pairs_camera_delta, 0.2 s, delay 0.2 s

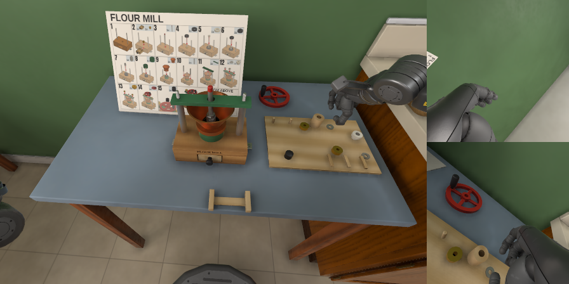R 355 -80 600, 1 61 79, 7 -79 61, 19, tips 16 23 107, 17 71 107, 6 43 74, -10 40 66, -21 39 59. L -422 -54 261, -1 -62 -79, 20 77 -61, 96, tips 15 11 123, 21 -104 125, 4 -105 125, -12 -105 122, -28 -103 103. Base. Head 4 45. Camera 1292, -1 -62 -79

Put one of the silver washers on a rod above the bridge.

R: position x=+24 y=+20 z=+32 grip=-1 thumb thumb_x=+0 thumb_y=+0 thumb_z=+0 index index_x=+0 index_y=+0 index_z=+0 middle middle_x=+1 middle_y=+0 middle_z=+0 ring ring_x=+0 ring_y=+0 ring_z=+0 little little_x=+0 little_y=-1 little_z=+0 | L: position x=+0 y=+0 z=+0 rotation rx=+0.0 ry=+0.1 rz=-0.1 thumb thumb_x=+0 thumb_y=+0 thumb_z=+0 index index_x=+0 index_y=+0 index_z=+0 middle middle_x=+0 middle_y=-1 middle_z=+0 little little_x=+0 little_y=+0 little_z=+1 | base forward=+0 left=+0 turn_left=+0.0
